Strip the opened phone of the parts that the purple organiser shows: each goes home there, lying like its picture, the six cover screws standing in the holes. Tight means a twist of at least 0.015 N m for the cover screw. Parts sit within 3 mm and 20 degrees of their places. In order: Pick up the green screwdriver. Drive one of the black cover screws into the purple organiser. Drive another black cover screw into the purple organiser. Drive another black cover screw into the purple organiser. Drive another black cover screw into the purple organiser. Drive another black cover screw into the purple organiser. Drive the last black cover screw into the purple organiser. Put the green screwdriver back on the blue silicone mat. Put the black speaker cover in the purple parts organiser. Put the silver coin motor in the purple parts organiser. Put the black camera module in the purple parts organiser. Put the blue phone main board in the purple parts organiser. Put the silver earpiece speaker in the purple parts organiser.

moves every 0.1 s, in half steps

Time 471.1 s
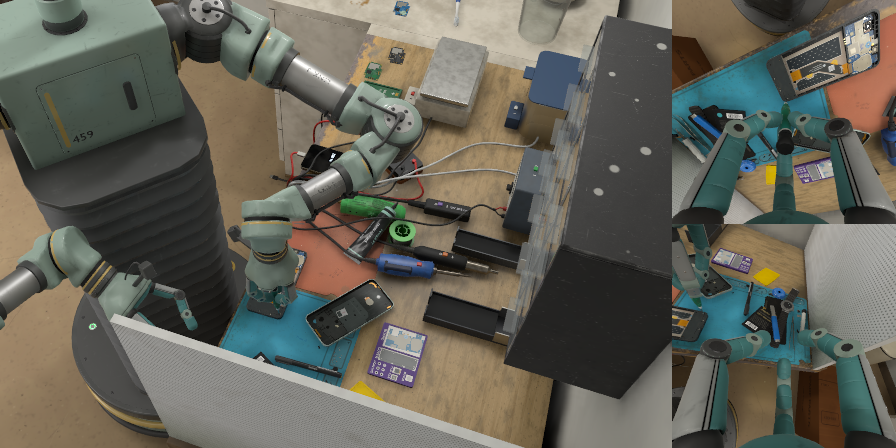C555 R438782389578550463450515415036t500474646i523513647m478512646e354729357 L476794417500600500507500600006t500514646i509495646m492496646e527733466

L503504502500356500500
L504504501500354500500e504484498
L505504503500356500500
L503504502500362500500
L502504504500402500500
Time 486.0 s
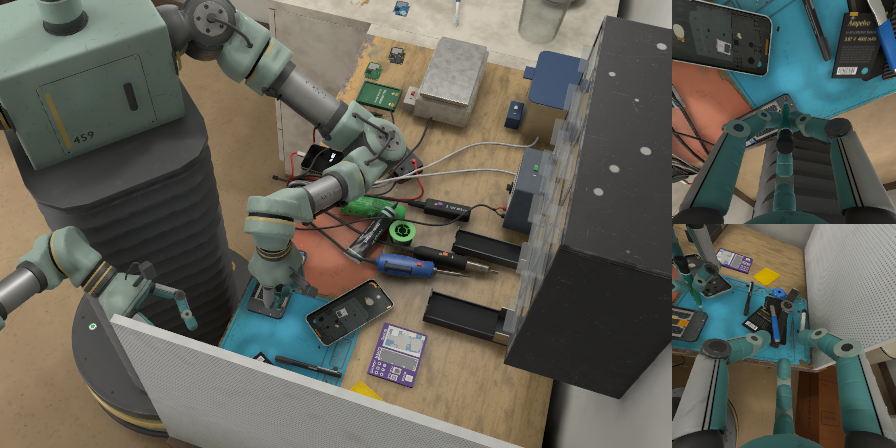C555 R438782389578550463450515415036t500474646i523513647m478512646e354729357 L478794418500600500473500404007t500514646i510495647m492497646e520752471

Lt500472482
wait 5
L502498501
L502502501
L500504500
L499504502
Lt500471481i475520478m523520479
Lt500468478i472521474m526522475
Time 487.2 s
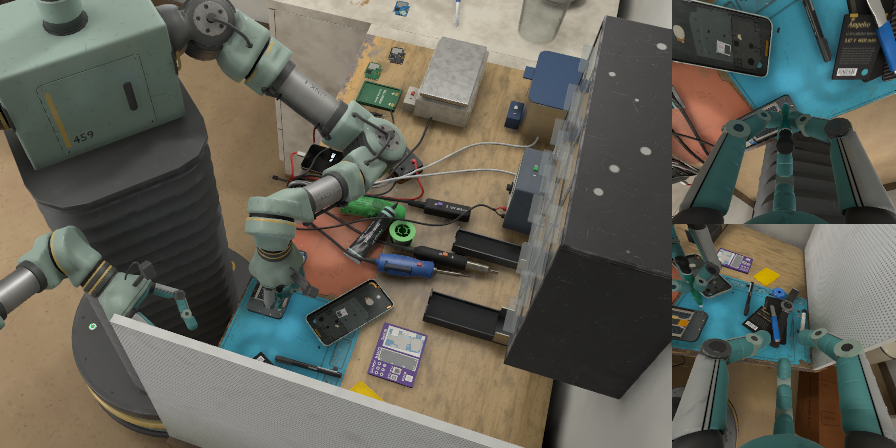C555 R438782389578550463450515415036t500474646i523513647m478512646e354729357 L478794418500600500473500404006t500514646i510495647m492497646e520752471

Lt500467476i469523470m529523471
hold
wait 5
L496502502500454500500e500498500
L495502504500406500500
L493502503500368500500
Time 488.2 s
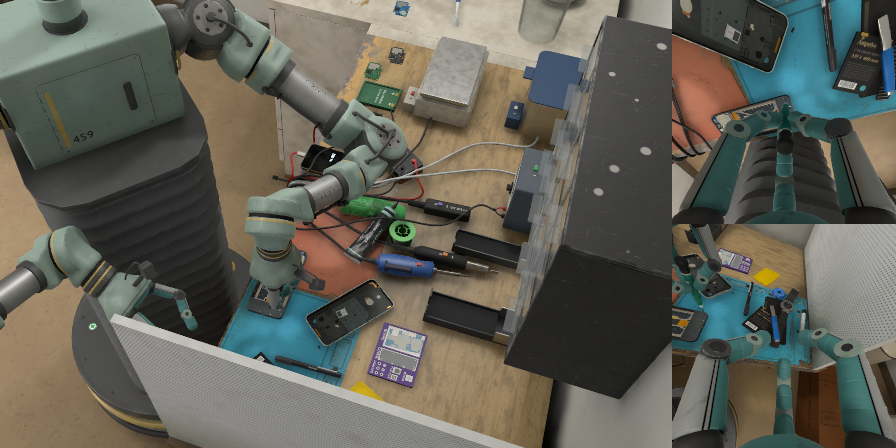C555 R438782389578550463450515415036t500474646i523513647m478512646e354729357 L478794418500600500504500400006t500514646i509495646m492497646e521751471

L492504505500358500500e512474493
L493504503500356500500e510478492
L493504503500354500500
L494502501500354500500
L494502501502356501500e507476490
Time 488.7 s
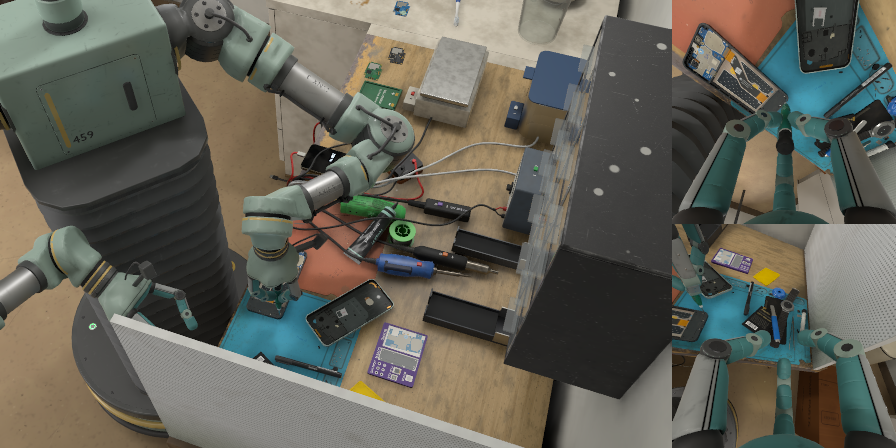C555 R438782389578550463450515415036t500474646i523513647m478512646e354729357 L477794418500600499588499453006t500514646i509495646m492497646e524744470

L496502499502356501500
L497504498502356501500
L497502498500354500500e505480489
L497502498500362500500
L498504499500402500500
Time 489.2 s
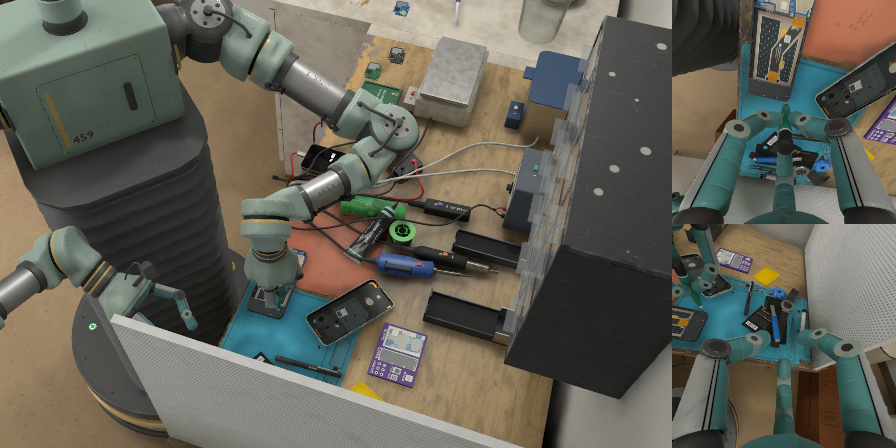C555 R438782389578550463450515415036t500474646i523513647m478512646e354729357 L476794417500600500586500551006t500514646i510495646m492497646e525739467

L500502500500448500500
L499502502500482500500
hold
hold
hold
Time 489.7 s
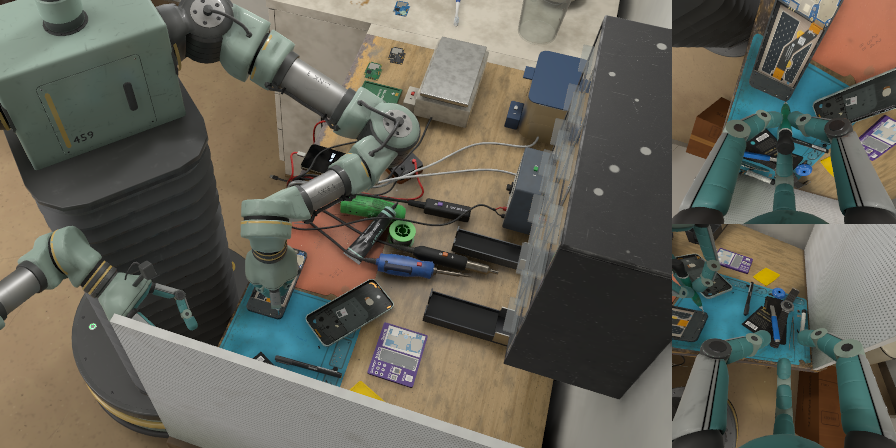C555 R438782389578550463450515415036t500474646i523513647m478512646e354729357 L476794417500600500578500563006t500514646i509495646m492497646e526738467

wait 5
L499500502
L499496502
L501496503
Lt500469479i472522474m526522475
L499500504t500474484i478519482m520519482
L498504503500492500500i479518483m519519483
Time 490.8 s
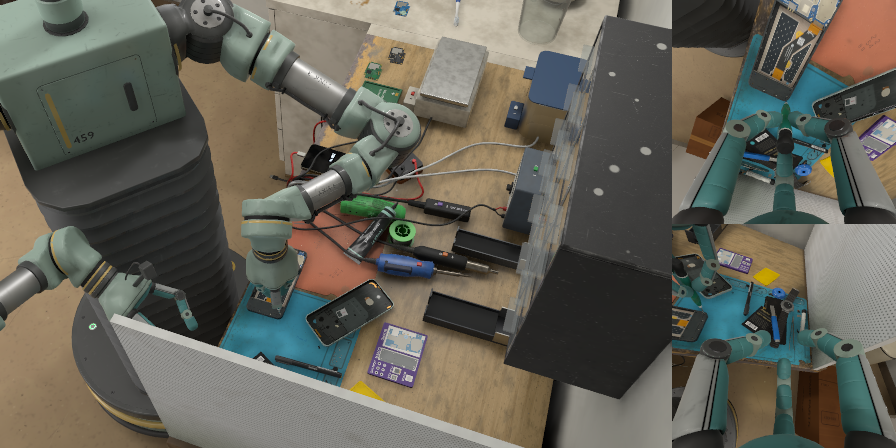C555 R438782389578550463450515415036t500474646i523513647m478512646e354729357 L476794417500600500578500563006t500514646i510495647m492497646e526737467

L499504502500454500500t500474485
L500504500500408500500t500472483i477519480m521520481e502490497
L501504498500374500500t500469479i474521476m524521477
L501504498500360500500t500467476i470522472m527522473e503486495
L503504499500356500500i469523470m529523471
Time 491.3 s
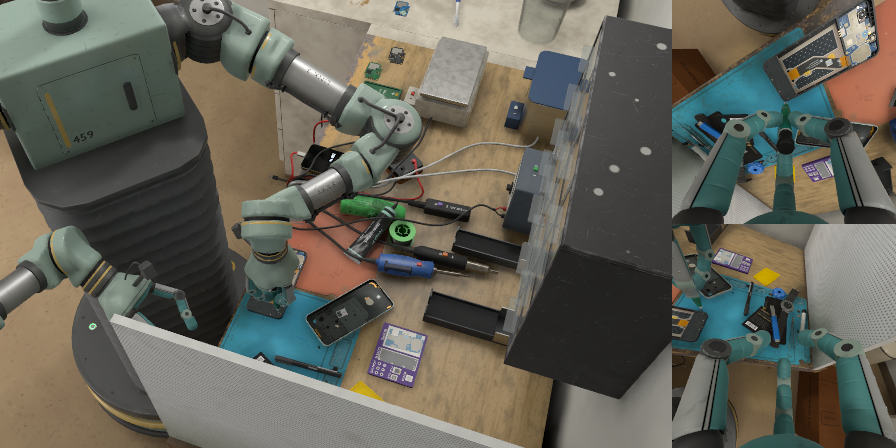C555 R438782389578550463450515415036t500474646i523513647m478512646e354729357 L477794417500600500518500598006t500514646i510496647m492497646e526734466

L503502499500354500500
L504502501500354500500e504484498
L503502502500354500500
L505502503500356500500
L502502504500362500500
